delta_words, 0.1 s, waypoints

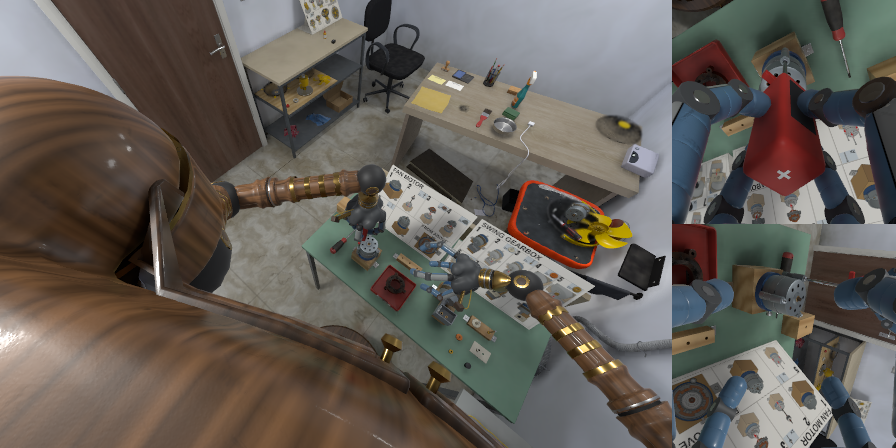R 312 843 289, -69 61 39, -3 -55 83, 116, tips 0 -68 179, 67 0 179, 0 68 179, -67 0 179. L 99 814 429, 2 100 0, -92 2 38, 35, tips 0 29 177, 28 -1 177, 0 -25 178, -26 -1 178. Base. Camera 1138, 0 88 48, 100 0 0

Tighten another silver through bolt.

R right 0 open 1t500500500i500500500m500500500r500500500 L down 2 near 1 ccw 1 close 15t499473485i460509473m510539472r544491467 B500500500
